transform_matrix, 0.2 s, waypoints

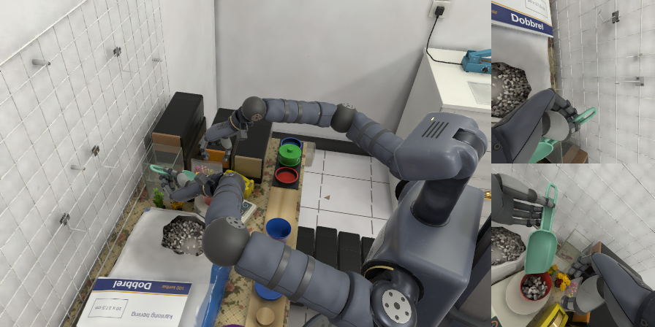R 677 -113 189, 4 4 -100, 93 38 5, 45, tips 15 17 125, 24 76 125, 6 76 125, -10 40 66, -21 39 60. L 729 74 238, 95 -31 7, -28 -68 68, 0, tips 14 -39 124, 21 -53 125, 3 -51 126, -12 -50 119, -28 -48 109. Base. Camera 125 691 1044, 36 -65 -67, -86 -50 3
right matrix: -0.377 0.925 0.043 0.677 0.926 0.375 0.039 -0.113 0.020 0.055 -0.998 0.189; gripper: 0.045; thumb: 0.015 0.017 0.125; index: 0.024 0.076 0.125; middle: 0.006 0.076 0.125; ring: -0.010 0.040 0.066; little: -0.021 0.039 0.060
left matrix: 0.164 -0.275 0.947 0.729 0.666 -0.678 -0.312 0.074 0.728 0.682 0.072 0.238; gripper: 0.000; thumb: 0.014 -0.039 0.124; index: 0.021 -0.053 0.125; middle: 0.003 -0.051 0.126; ring: -0.012 -0.050 0.119; little: -0.028 -0.048 0.109
base: 0.000 0.000 0.000

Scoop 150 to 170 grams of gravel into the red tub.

right matrix: -0.377 0.925 0.044 0.677 0.926 0.375 0.038 -0.112 0.019 0.055 -0.998 0.189; gripper: 0.044; index: 0.024 0.076 0.126; ring: -0.010 0.041 0.066
left matrix: 0.274 -0.380 0.883 0.752 0.647 -0.607 -0.462 0.106 0.712 0.698 0.079 0.233; thumb: 0.015 -0.066 0.111; index: 0.020 -0.038 0.118; middle: 0.004 -0.044 0.123; ring: -0.012 -0.047 0.118; little: -0.028 -0.045 0.108
